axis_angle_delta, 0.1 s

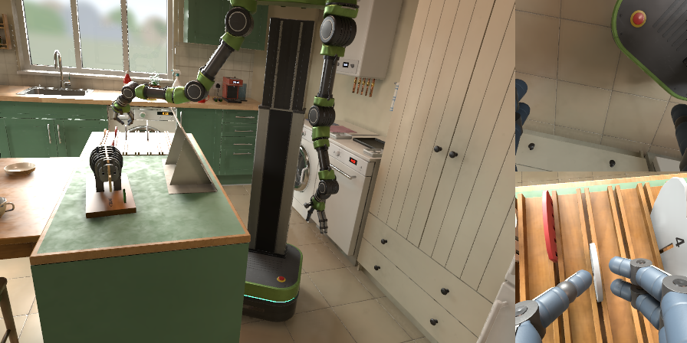R 28 -852 991, -55 -15 -82, -43 90 12, 16, tips 0 -17 146, 12 16 147, -12 16 146. L 145 265 629, 8 6 -100, -82 -56 -10, 126, tips 0 75 145, 12 -74 147, -12 -74 147. Base. Camera 1662 183 1427, -93 -15 -34, -19 98 9

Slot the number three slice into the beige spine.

right position: 0.1 -0.2 -0.4; gripper: 1.6; thumb: 0.0 0.0 0.0; index: 0.0 -0.1 0.0; middle: 0.0 0.1 0.0
left position: 0.0 0.0 0.0
base: 0.0 0.0 0.0
